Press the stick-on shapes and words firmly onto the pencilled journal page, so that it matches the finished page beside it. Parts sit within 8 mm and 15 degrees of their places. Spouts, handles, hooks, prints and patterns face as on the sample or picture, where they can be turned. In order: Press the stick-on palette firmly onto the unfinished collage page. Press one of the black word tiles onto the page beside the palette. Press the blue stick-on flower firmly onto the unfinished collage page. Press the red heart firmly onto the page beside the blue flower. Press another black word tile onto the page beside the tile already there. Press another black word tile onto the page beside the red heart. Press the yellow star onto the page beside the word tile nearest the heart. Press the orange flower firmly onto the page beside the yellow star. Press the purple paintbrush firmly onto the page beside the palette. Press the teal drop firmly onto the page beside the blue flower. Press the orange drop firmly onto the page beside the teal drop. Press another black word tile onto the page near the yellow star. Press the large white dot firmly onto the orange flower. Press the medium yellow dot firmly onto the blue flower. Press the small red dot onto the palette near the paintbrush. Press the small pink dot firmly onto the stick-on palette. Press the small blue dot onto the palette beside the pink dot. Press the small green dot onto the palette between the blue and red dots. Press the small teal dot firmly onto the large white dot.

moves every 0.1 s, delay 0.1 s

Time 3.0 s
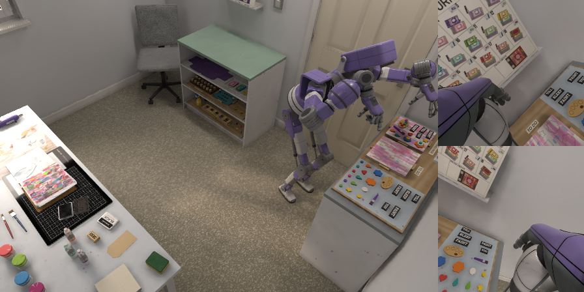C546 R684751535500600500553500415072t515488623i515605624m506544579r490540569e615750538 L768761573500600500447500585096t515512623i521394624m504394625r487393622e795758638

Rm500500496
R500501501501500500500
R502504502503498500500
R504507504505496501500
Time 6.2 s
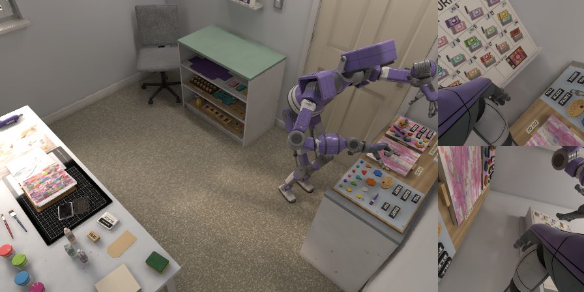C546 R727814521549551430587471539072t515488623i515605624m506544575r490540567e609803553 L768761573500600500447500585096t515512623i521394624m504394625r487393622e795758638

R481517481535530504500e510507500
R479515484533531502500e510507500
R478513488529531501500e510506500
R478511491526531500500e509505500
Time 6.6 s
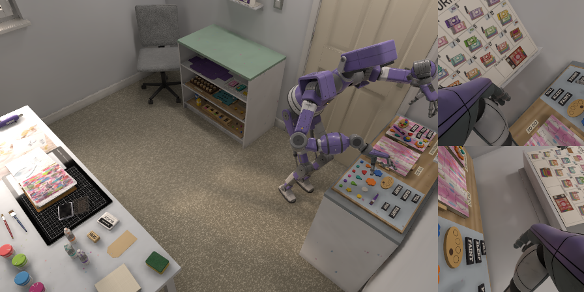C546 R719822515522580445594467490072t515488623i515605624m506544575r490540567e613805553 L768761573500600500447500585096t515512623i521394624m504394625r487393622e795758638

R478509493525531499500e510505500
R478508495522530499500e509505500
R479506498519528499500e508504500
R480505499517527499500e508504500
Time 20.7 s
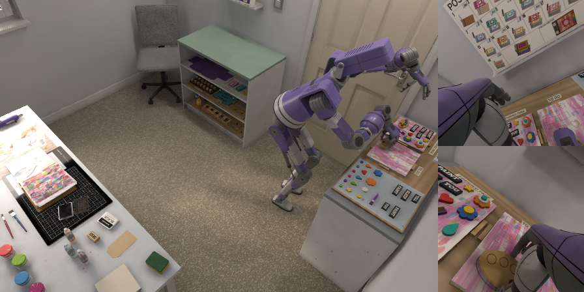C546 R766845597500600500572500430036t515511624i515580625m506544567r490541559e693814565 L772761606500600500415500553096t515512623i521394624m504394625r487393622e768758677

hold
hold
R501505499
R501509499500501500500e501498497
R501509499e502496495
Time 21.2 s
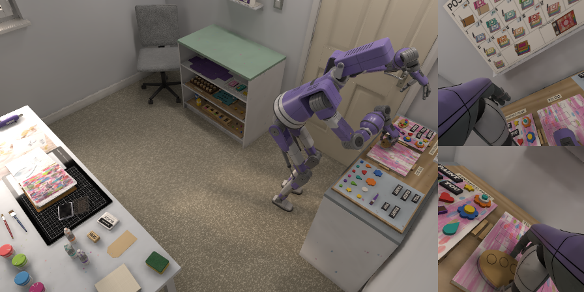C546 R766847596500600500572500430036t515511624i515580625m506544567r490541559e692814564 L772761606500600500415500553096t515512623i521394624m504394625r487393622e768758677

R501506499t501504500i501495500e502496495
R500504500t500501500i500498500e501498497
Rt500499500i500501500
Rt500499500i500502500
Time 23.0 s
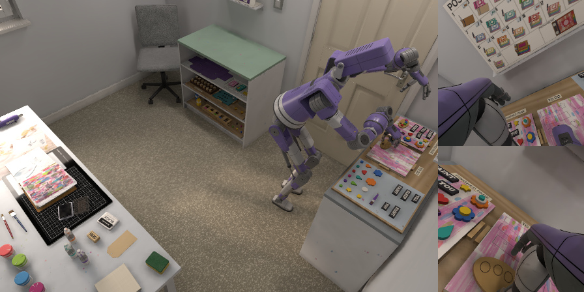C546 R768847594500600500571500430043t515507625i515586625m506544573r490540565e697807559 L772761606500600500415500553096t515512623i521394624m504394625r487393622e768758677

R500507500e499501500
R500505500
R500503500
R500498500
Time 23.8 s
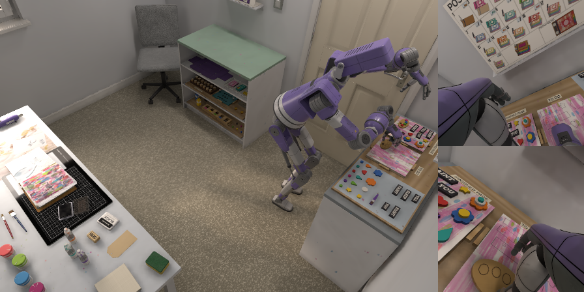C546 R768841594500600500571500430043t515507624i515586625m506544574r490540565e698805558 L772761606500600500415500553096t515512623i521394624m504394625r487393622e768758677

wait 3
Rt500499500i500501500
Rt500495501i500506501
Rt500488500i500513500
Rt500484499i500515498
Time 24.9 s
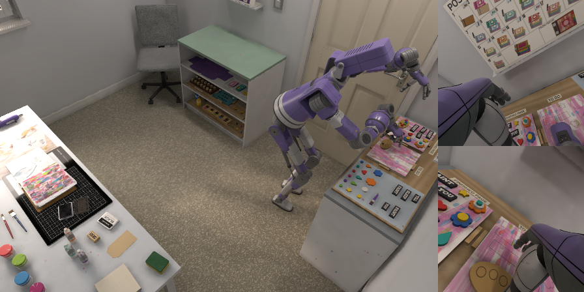C546 R768841594500600500571500430072t515488623i515605623m506544574r490540565e698805558 L772761606500600500415500553096t515512623i521394624m504394625r487393622e768758677

hold
R498500493t500504501i500489502
R497499485t500510502i500484501
R494499473t500513501i500484496
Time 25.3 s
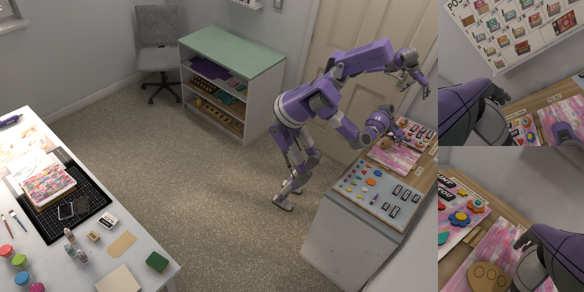C546 R768840590500600500571500430058t515495625i515592625m506544574r490540565e697805556 L772761606500600500415500553096t515512623i521394624m504394625r487393622e768758677

R492500464499500499500t500512499i500488489e484498471
R491500455t500510494i501488484
R491500451499500499500t500510488i502490488
R490500450499500499500t501511484i502491494
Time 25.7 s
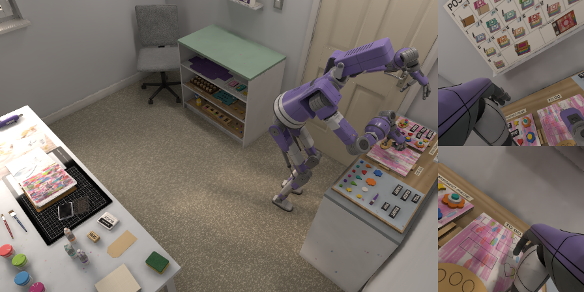C546 R764840571502600498571498430034t515510616i516576608m506544574r490540565e689804543 L772761606500600500415500553096t515512623i521394624m504394625r487393622e768758677

R489500448499500499500t501510487i501498498e472495467
R489500450499500499500t501509494i500499499e473492469
R490500450499500499500t499501500i500497499m500500499
R490500449499500499500t500501499i500498500m500500501
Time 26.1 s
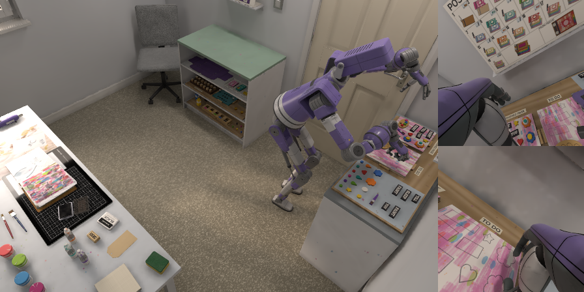C546 R760840552503600497571496430024t516519607i517573607m506544574r490540565e677802530 L772761606500600500415500553096t515512623i521394624m504394625r487393622e768758677

R489500449498500499500t500500499i500499500m500500501
R489500449498500499500t500504498i500498499m500500499r500500499e472490479
R490501448499500498500t501504500i500499501m501500500r500500501e473489481
R490503448499500498500t500501500i500498500m500500499r501500500e473490483
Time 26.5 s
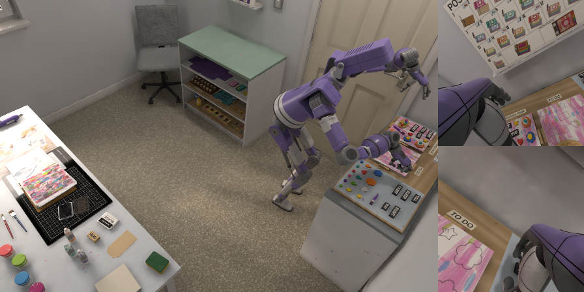C546 R755841527505600495571493430020t516522606i517571607m506544574r490540566e665798521 L772761606500600500415500553096t515512623i521394624m504394625r487393622e768758677

R490507452t501501501i500501501m500500501r500500501
R491514458499500499500t500501500i500501500
R493521469499500499500
R496522483498500499500
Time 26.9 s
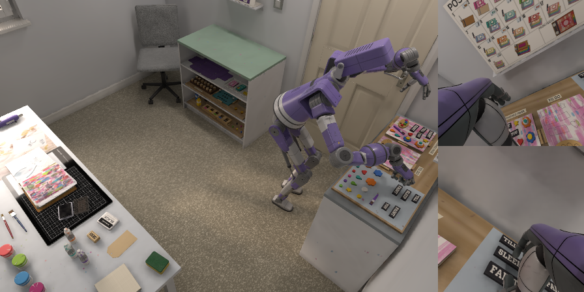C546 R752846512506600494571492430020t517523606i517571608m506544575r490540566e657797518 L772761606500600500415500553096t515512623i521394624m504394625r487393622e768758677

R499519494
R500511500
hold
hold
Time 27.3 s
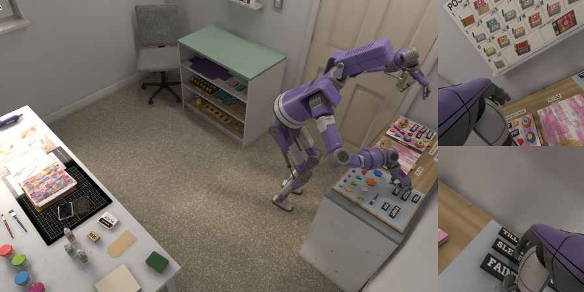C546 R752851511507600493571490430020t517523606i517571608m506544575r490540566e656799519 L772761606500600500415500553096t515512623i521394624m504394625r487393622e768758677

hold
R501506500
R501513500500500499500
R500515500
R499512500
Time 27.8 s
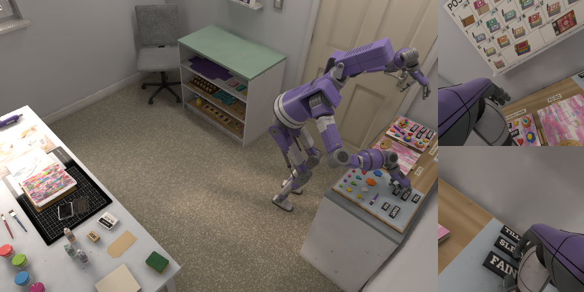C546 R752856511507599493571490430020t517523606i517571608m506544575r490540566e656801520 L772761606500600500415500553096t515512623i521394624m504394625r487393622e768758677

R500508500
R500505500
hold
Rt500502500i500497500
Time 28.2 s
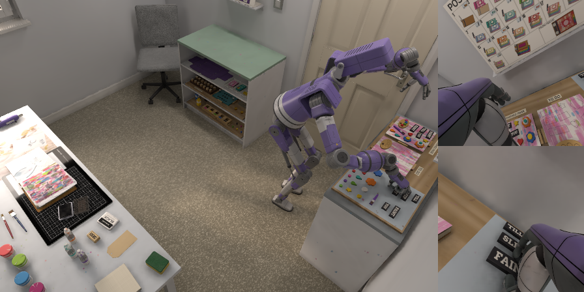C546 R752857511508599493571490431019t516523606i517571608m506544575r490540566e656802521 L772761606500600500415500553096t515512623i521394624m504394625r487393622e768758677

Rt501504500i501495500
hold
Ri501495500
Rt501502501i499500500
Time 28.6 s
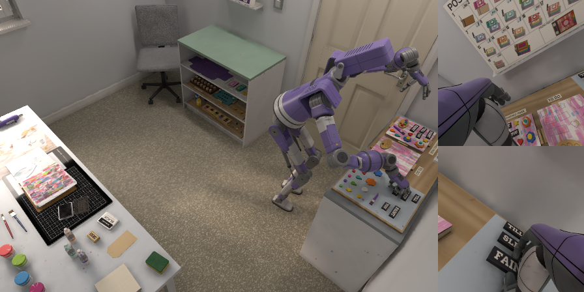C546 R752857511508599493571490430014t517527606i517567608m506544575r490540566e656802521 L772761606500600500415500553096t515512623i521394624m504394625r487393622e768758677

Rt500498501i500499500
Rt500500499i500497499m500500499r500500499
Rt500503498i501493497m500500497r500500497
Rt500506498i501492497
Rm500500497r500500497
R500499500t500507498i501492497m500500497r500500497
R500492500m500500497e501494497
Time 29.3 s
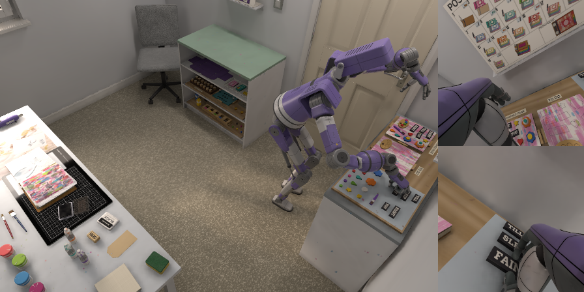C546 R752857511507599493571490430013t517527606i517566608m506544570r490540562e656802520 L772761606500600500415500553096t515512623i521394624m504394625r487393622e768758677

R501483502m500500497r500501497e502491495
R505473511501500501500m500500497r500501497
R509469524502501502500
R515474537502501502500m500500497r500501497
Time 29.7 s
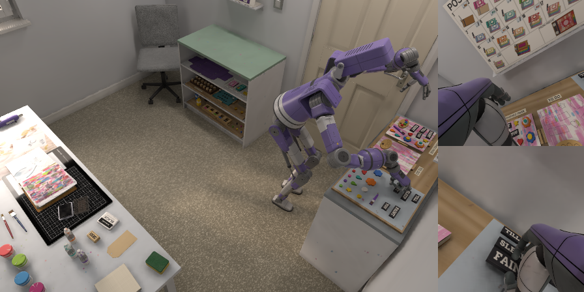C546 R753849514507600494571491430013t517527606i517566608m506544567r490541559e659799519 L772761606500600500415500553096t515512623i521394624m504394625r487393622e768758677

R518485548
R520495553501501502500e534506518
R520499553502501502500m500501498r500501499e535505521
R520500553502501502500e535506525
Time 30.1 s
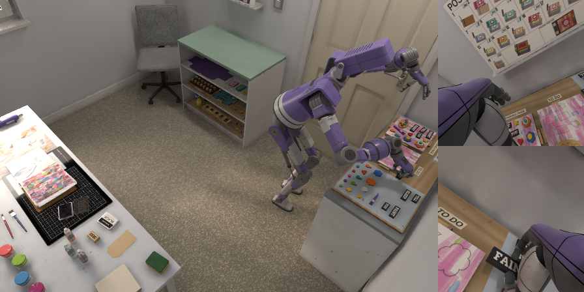C546 R760844534504600496570494429013t517527606i517566608m506544564r490542556e672801526 L772761606500600500415500553096t515512623i521394624m504394625r487393622e768758677

R520500553502501502500e535506528
R520500554502501502500e535505531
R520500554e534503534
R520500553502500501500e532501536
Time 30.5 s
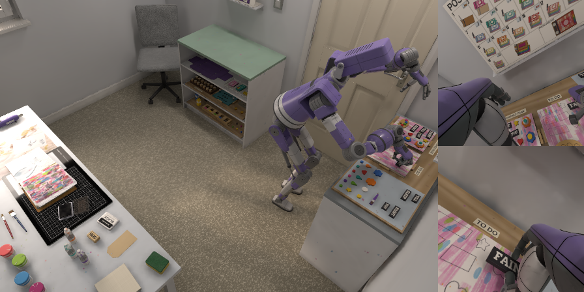C546 R770844560501600499569499428013t517527606i517566608m506545563r490543556e687803539 L772761606500600500415500553096t515512623i521394624m504394625r487393622e768758677

R520501552502500501500e530500538
R518503549502501502500e527500539
R516506544e523498536
R511511531501501501500e516496524
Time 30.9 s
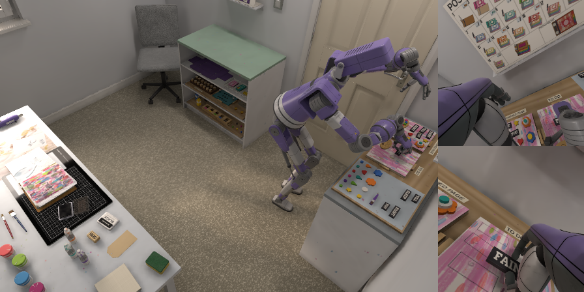C546 R777845578499600501568502427013t517527606i517566608m506545563r490543556e698802555 L772761606500600500415500553096t515512623i521394624m504394625r487393622e768758677

R506514516501500501500e509495511
R502510505e504497503
R501503501
hold
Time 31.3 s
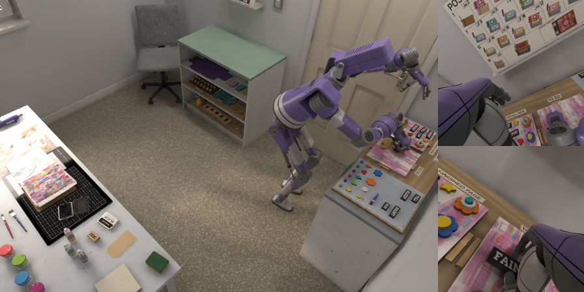C546 R779849585498600502568503427013t517527606i517566608m506545563r490543556e701801558 L772761606500600500415500553096t515512623i521394624m504394625r487393622e768758677

hold
R500504499500502500500
R499508498500503500500e501498500
R499509499e501496498
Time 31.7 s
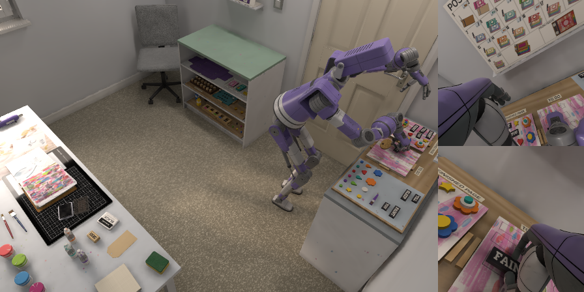C546 R779851584498600502566503425013t517527606i517566608m506545563r490543556e701801559 L772761606500600500415500553096t515512623i521394624m504394625r487393622e768758677

R500506499500501500500t500505498i501494498e501496497
R500504499t500502499i500498499
Rt500499500i500501500
Rt500498500
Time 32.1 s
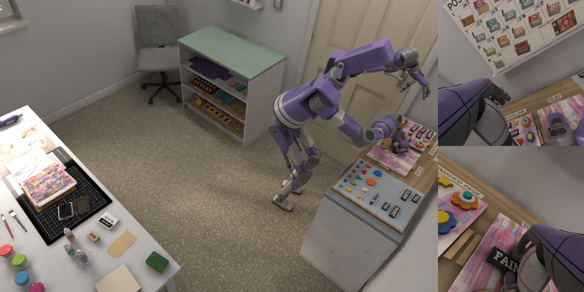C546 R779853584498600502566503425014t517527607i517566608m506545563r490543556e701800558 L772761606500600500415500553096t515512623i521394624m504394625r487393622e768758677

Rt500498500i500502500
Rt500497500i500503500
Rt499497500i499503500
hold
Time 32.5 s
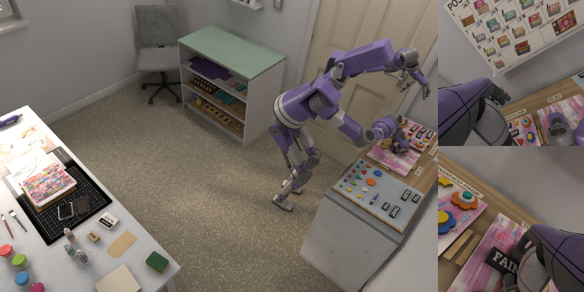C546 R779853584498600502566503425019t517523607i517569608m506545563r490543556e701800558 L772761606500600500415500553096t515512623i521394624m504394625r487393622e768758677

R500499501
R500494501
R501489500i500501500m500499503r500499502e503491495
R504492496499500498500t501501500m500500506r500499505e504488494
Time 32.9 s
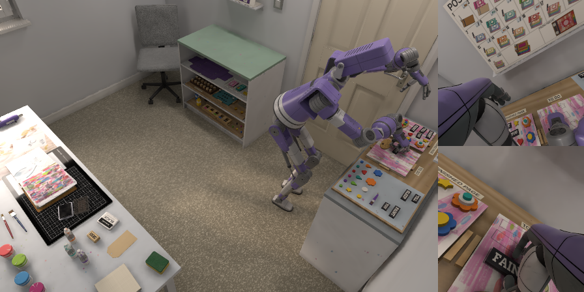C546 R779850584498600502566503425020t516522607i517570608m506544564r490542556e702799557 L772761606500600500415500553096t515512623i521394624m504394625r487393622e768758677

R507498494498500498500m500500506r500499505e504490497
R506503495498500498500m500500506r500499506e503494500
R503506498m500499505r500499505e502496500
R501507499m500499504r500499504e502497500
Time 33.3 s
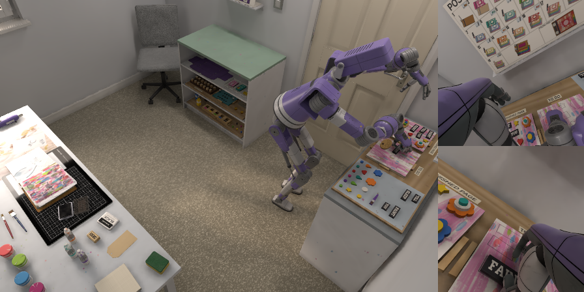C546 R781851582500600500566500425019t517523607i517571608m506544572r490541564e703795557 L772761606500600500415500553096t515512623i521394624m504394625r487393622e768758677

R500507500e502498500
R500505500
hold
R500505499
Rt501499501
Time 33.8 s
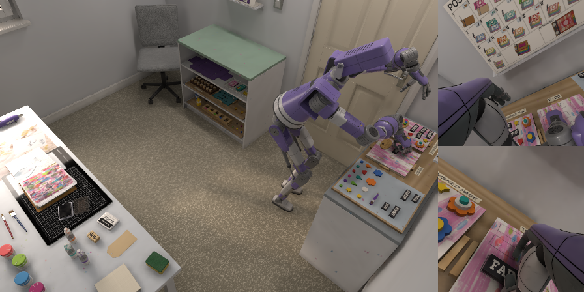C546 R781852582500600501566500425019t516523605i517571608m506543574r490540565e703794556 L771761606500600500415500553096t515512623i521394624m504394625r487393622e768758677

R499504499
R499499499499499500500t501499502
R498492498499497500500t501496502i500503500
R492484493500490500500t497491502i499506500r500500501
R484480485500484500500t498494500i499506500
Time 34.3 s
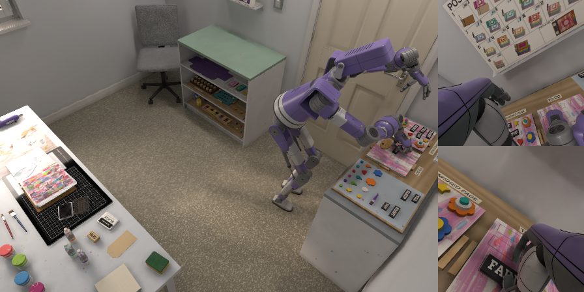C546 R779847580500600500573500432027t516517608i516575608m506543574r490540566e702793552 L772761606500600500415500553096t515512623i521394624m504394625r487393622e768758677

R475485476500481500500t499497500e473491452
R469491472500480500500t501500499e466491450
R465496469500480500500e459492451
R465499469501480501500e456493457
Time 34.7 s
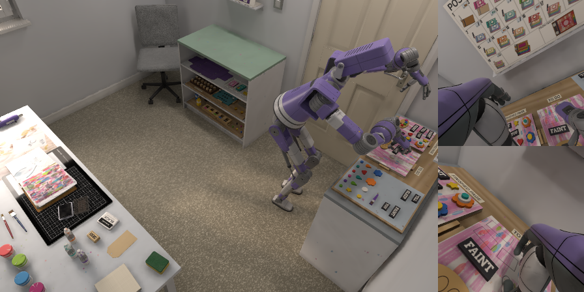C546 R766844569501600500590499456029t516516607i516578608m506543574r490540566e688790532 L772761606500600500415500553096t515512623i521394624m504394625r487393622e768758677

R465500468501480501500e453490460
R465500468500481500500e452488465
R465500468500481500500
R465501468500480501500
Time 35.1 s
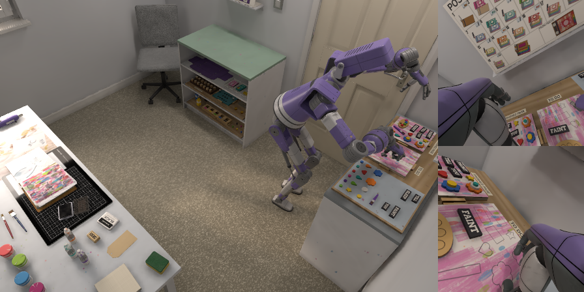C546 R753844557501600500598499479029t516516607i516578608m506543574r490540566e668786517 L772761606500600500415500553096t515512623i521394624m504394625r487393622e768758677

R465502468500480501500
R467505470501481500500
R471511474501481500500
R477515480500481501500
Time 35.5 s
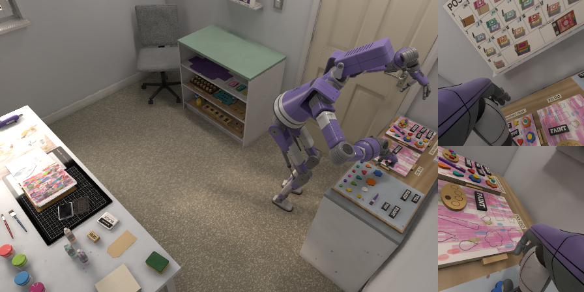C546 R739846544501600500600499508029t516516607i516578608m506543574r490540566e649780510 L772761606500600500415500553096t515512623i521394624m504394625r487393622e768758677

R487516488500483500500e491491497
R497514495500487500500
R500509499500493500500
hold
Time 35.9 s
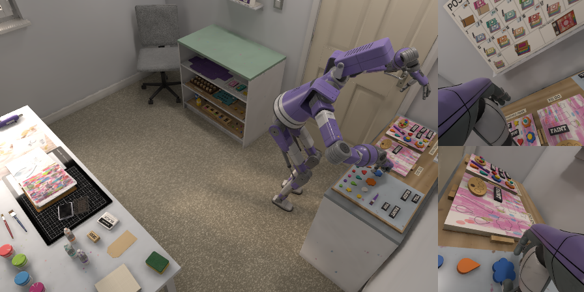C546 R736852541501600500596499527029t516516607i516578608m506543574r490540566e647778509 L772761606500600500415500553096t515512623i521394624m504394625r487393622e768758677

hold
hold
R500507500
R500514500500499501500
R500515500
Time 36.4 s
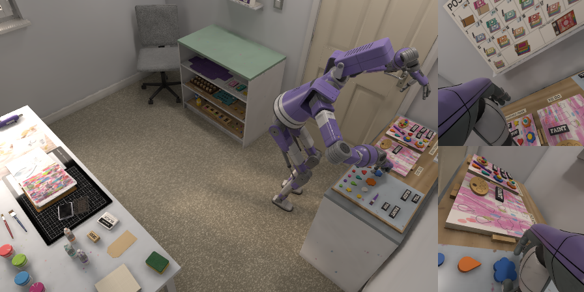C546 R736854541500600500596500527029t516516607i516578608m506543574r490540566e648779509 L772761606500600500415500553096t515512623i521394624m504394625r487393622e768758677

R500512501
R500508501
R500504500
hold
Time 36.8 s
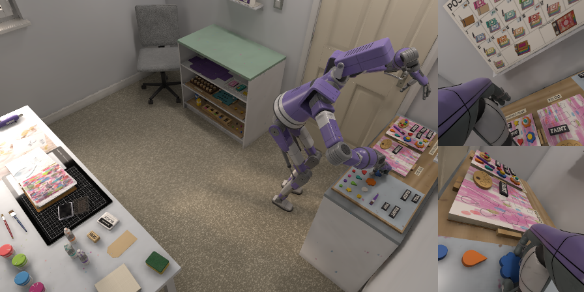C546 R736858541500600500596500528029t516516607i516577607m506543574r490540566e649781510 L772761606500600500415500553096t515512623i521394624m504394625r487393622e768758677

Rt500502500i500497500
Rt500505500i500495500
hold
R499502500t501504500i501495501
Rt500499500i500499500
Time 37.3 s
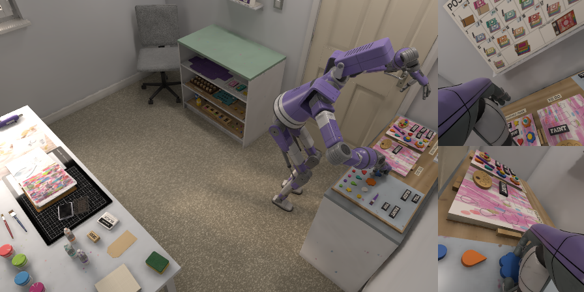C546 R736858541500600500596500527024t516519606i517573607m506543574r490540566e649781510 L772761606500600500415500553096t515512623i521394624m504394625r487393622e768758677

Rt500502499i500498499m500500499r500500499
Rt500504499i501496499m500500497r500500497
R499501500
R499499500t500504499m500500497r500500497
R499492500499501500500t500505499i500494499m500500497r500500497
R501483501499504500500m500500497
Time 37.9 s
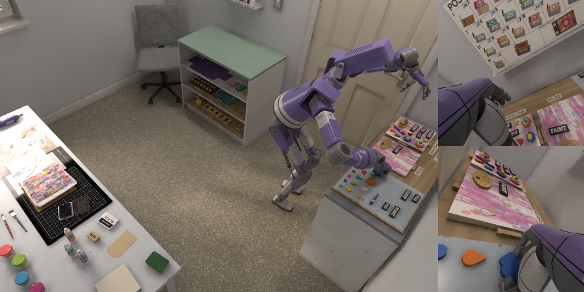C546 R735857541500600500596500527023t516520606i517573608m506543570r490540562e648780510 L772761606500600500415500553096t515512623i521394624m504394625r487393622e768758677

R508472506500509500500m500500497r500500497
R517467513500515500500
R528475523500518500500m500500497r500501497
R537487531500519500500e544511512
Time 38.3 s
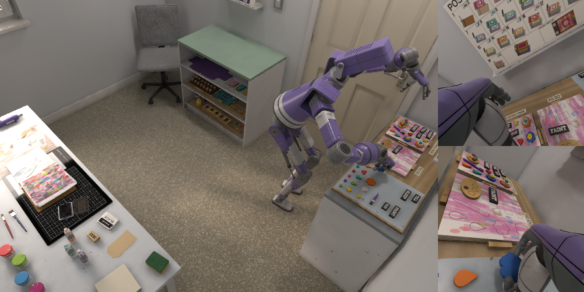C546 R742845547500600500600500508023t516520607i516573608m506543566r490541559e653780511 L771761606500600500415500553096t515512623i521394624m504394625r487393622e768758677

R539499533500519500500e550515518
R536506529500519499500m500501498r500501498e546518522
R523513520500516499500
R510516510500512500500
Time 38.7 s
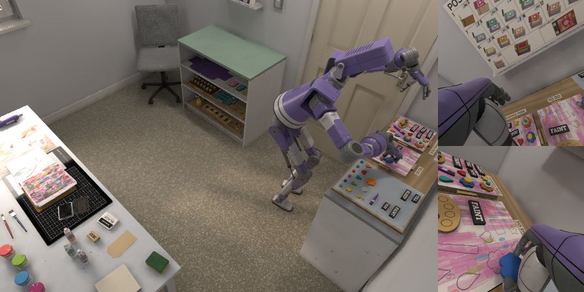C546 R756847558500600500598500482023t516520607i516573608m506544564r490542556e671787519 L772761606500600500415500553096t515512623i521394624m504394625r487393622e768758677

R503511503500507500500
hold
hold
hold
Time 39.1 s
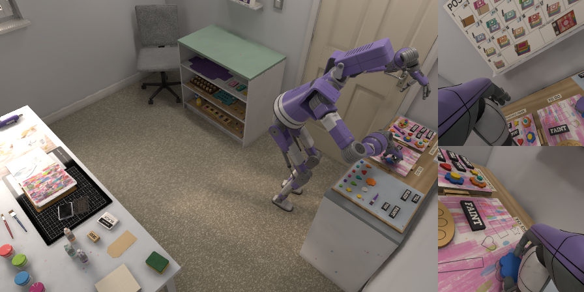C546 R757850559500600500597500476024t516520607i516573608m506544563r490542556e673789520 L772761606500600500415500553096t515512623i521394624m504394625r487393622e768758677

R499505500
R500510500
R500510500
R500507500t500503499i501496498r500501500
Rt500501500i500499500
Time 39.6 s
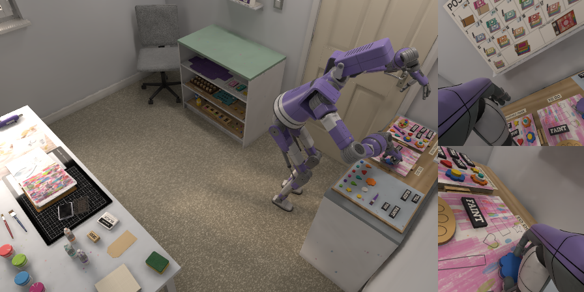C546 R757853559500600500597500476024t516520607i516573608m506544563r490542556e672791521 L772761606500600500415500553096t515512623i521394624m504394625r487393622e768758677

Rt500499500i500501500r500499500
Rt500498500r500499500
Rt498498500i499502500
Rt499497500i500503500
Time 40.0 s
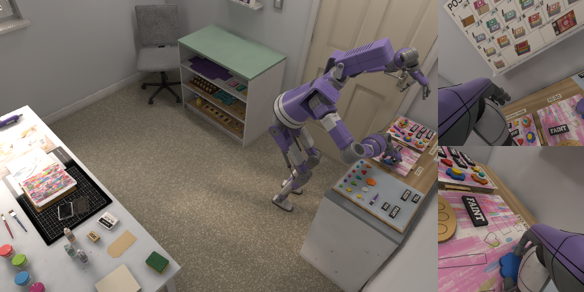C546 R757853559500600500597500476026t516518607i517573607m506544563r490542556e672791521 L772761606500600500415500553096t515512623i521394624m504394625r487393622e768758677

R500501500i499504501
Rt499497501i499504501
R500500500t500497501
R500494500i500503501
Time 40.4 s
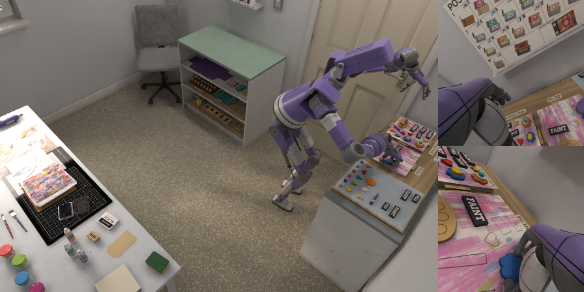C546 R757853559500600500597500476030t515516607i516577608m506544563r490542556e672791521 L772761606500600500415500553096t515512623i521394624m504394625r487393622e768758677

R501488500t500498500
R506489499t501500500i500500499m500499503r500499503
R509496498t501502499i500499499m500500506r500499505
R508503498m500499507r500500506
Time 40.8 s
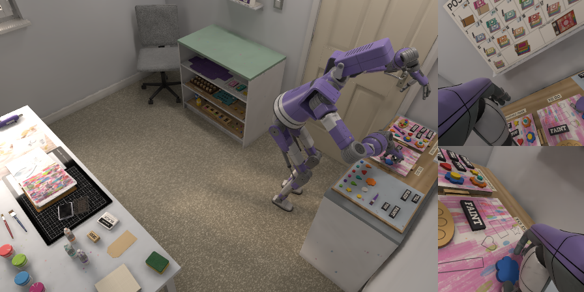C546 R758850559500600500597500476031t516515607i516578608m506544565r490541558e674790521 L772761606500600500415500553096t515512623i521394624m504394625r487393622e768758677

R504506499i500499500m500500506r500499506
R501508500m500500505r500499505
R500507500
R500507499
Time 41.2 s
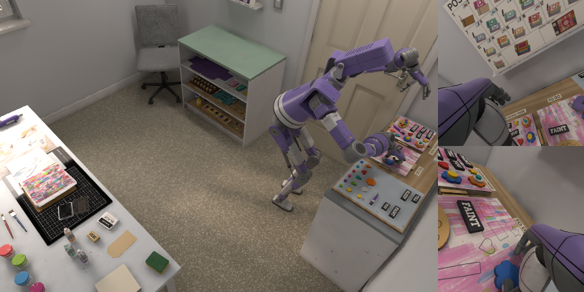C546 R760851559500600500597500476029t516517607i516577607m506543573r490540565e674791522 L771761606500600500415500553096t515512623i521394624m504394625r487393622e768758677

R500507499
hold
hold
R499498499e499495498
R495490497499499500500t500503500i500497500
